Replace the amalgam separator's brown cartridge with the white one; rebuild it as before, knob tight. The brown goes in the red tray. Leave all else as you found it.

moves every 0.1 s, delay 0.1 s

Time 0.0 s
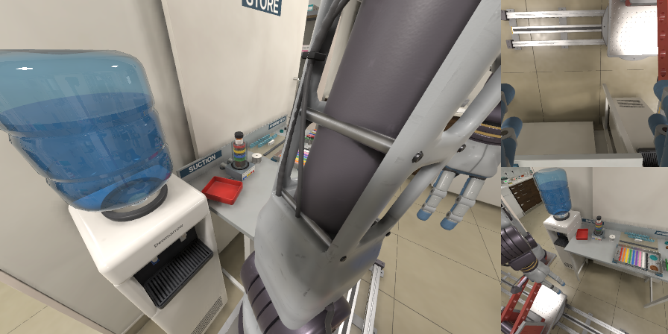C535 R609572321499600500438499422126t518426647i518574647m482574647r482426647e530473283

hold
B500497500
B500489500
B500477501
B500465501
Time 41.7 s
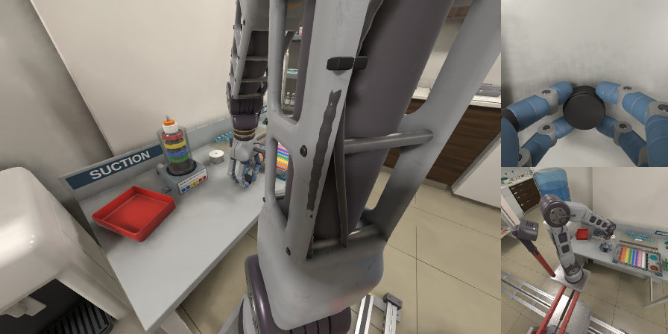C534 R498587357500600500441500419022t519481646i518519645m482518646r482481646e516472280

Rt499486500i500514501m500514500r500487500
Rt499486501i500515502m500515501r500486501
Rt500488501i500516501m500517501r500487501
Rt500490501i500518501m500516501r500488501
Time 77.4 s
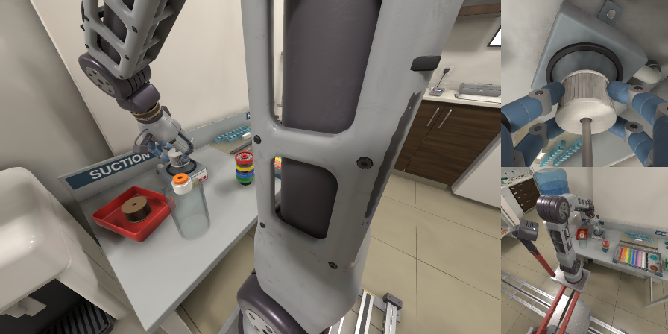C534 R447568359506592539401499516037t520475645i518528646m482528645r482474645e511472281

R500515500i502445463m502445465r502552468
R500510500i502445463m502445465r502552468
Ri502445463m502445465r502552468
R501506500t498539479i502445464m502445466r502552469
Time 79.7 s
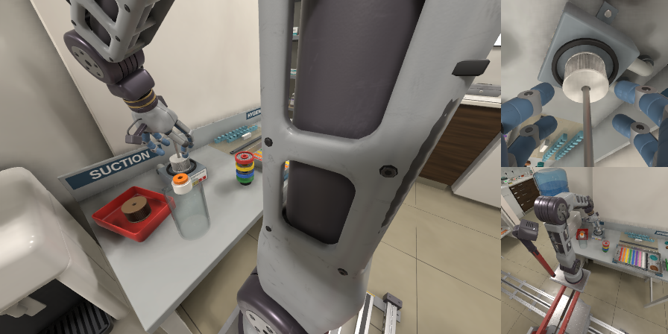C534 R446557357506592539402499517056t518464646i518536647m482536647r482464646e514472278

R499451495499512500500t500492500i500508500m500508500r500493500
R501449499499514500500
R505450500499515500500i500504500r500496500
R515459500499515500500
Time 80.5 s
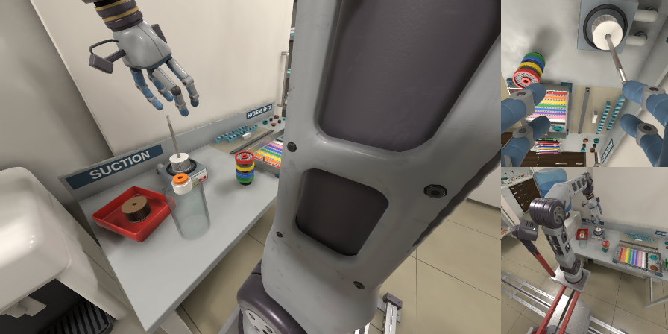C534 R459527354519593532416499554071t518456646i518544647m482544647r482456646e519472274

R535533498499516500500
R524544499499516499500
R517549499499516500500
R513552500500515500500
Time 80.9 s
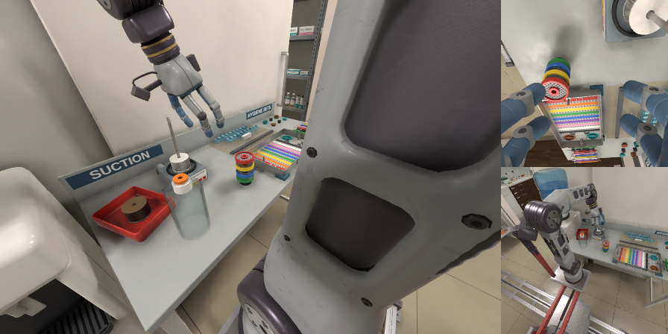C534 R473544353527593525433500574071t518456646i518544647m482544647r482456646e522472270

R513552500500514500500
R513553500500514500500
R514552500499515501500
R513550499499514501500
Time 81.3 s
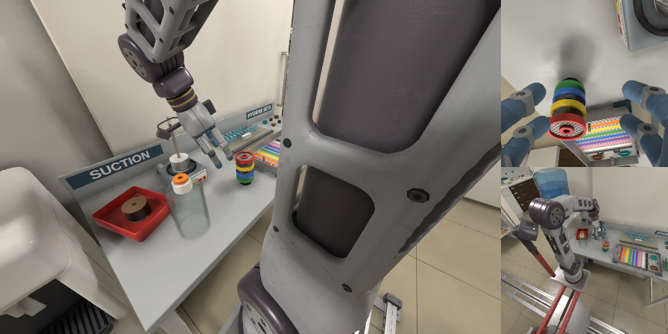C534 R478563352531593520448500585072t518456646i518544647m482544647r482456646e519472273

R512545499500513500500
R509535500500510500500
R506524500500507500500
R503512500
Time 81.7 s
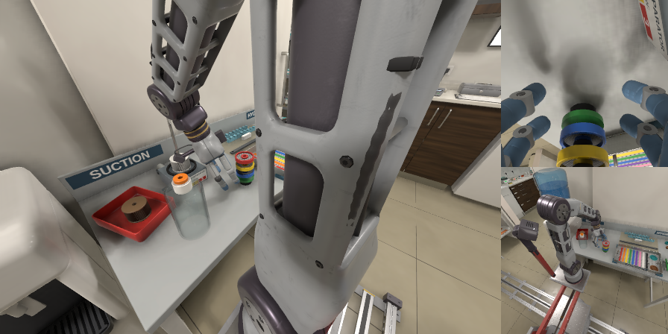C534 R483581352534593513464500593072t518456646i518544647m482544647r482456646e513472281

hold
hold
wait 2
R507502503
R515505505
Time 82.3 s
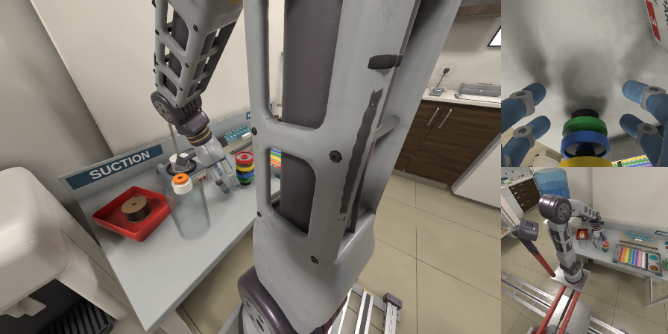C534 R484582352534593513464500593072t518456646i518544647m482544647r482456646e512472282

R519506507
R518505507t500502500i500498500m500498500r500502500
R515504506t500506500i500495500m500495500r500505500
R511503504t500509500i500491500m500491500r500509500
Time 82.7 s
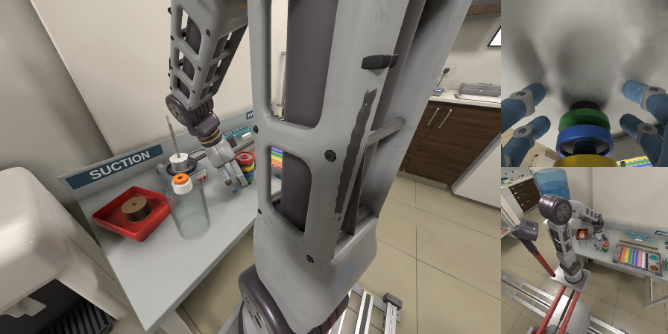C534 R490584354534593513464500593071t518456646i518544647m482544647r482457646e513472282

Rt500511500i500489500m500489500r500511500
R502500500t500506500i500493500m500493500r500507500
Rt500510498i500484497m500484497r500516497
R500500500t500523493i500466488m500464488r500536488
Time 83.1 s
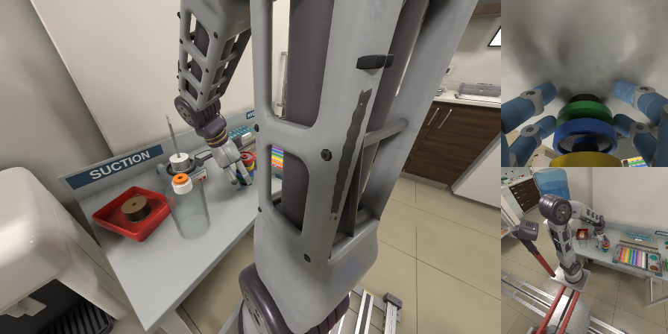C534 R493585355534593513464500593050t518467646i518534647m482536647r482465647e513472281

Rt500536484i500451473m500446472r500553472
Rt500530485i500460476m500446470r500554471
Rt500482507i500525510m500495500r500505501
R500498500m500495501r500506501
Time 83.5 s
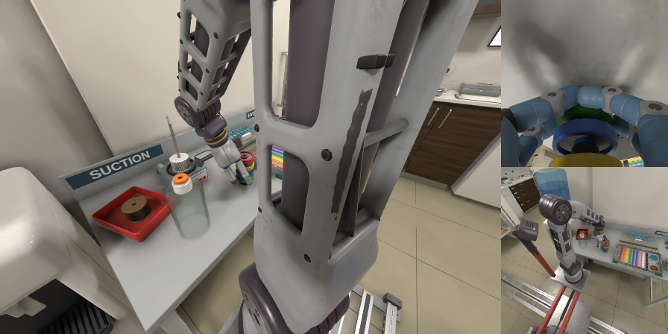C534 R493585355534593513464500593000t518491638i518501634m482533646r482467646e513472282

R500497500m500494501r500507501
R500495500m500491500r500509500
R500492500m500490499r500510499
R500484500i500501500m500489498r500511498
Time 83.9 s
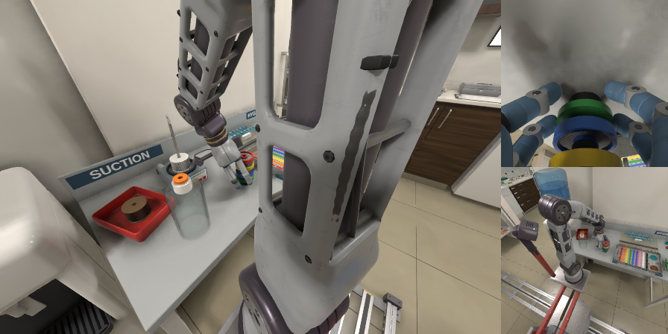C534 R493584355534593513464500593041t518471647i518528647m482535648r482465648e514472281

R499476500500499500500m500488498r500512498
R494469500500495500500m500487497r500513497
R488465499500490500500m500486497r500514497
R483464499500487500500m500485497r500515497
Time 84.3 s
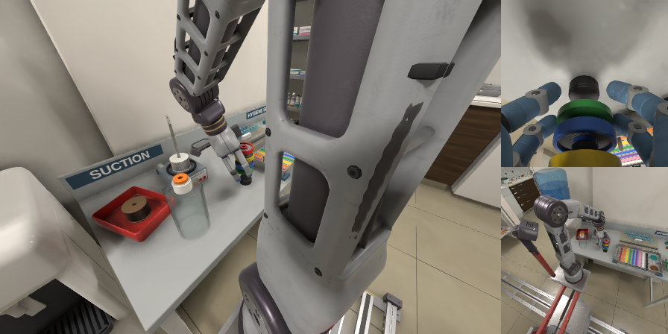C534 R492575355533593514462500592042t518471647i518529647m482534648r482466648e517472276

R481464499500485500500m500484496r500516496
R480464500500484500500m500483496r500517496
R480463499500483500500r500518496
R480464500499484500500m500482496r500519495
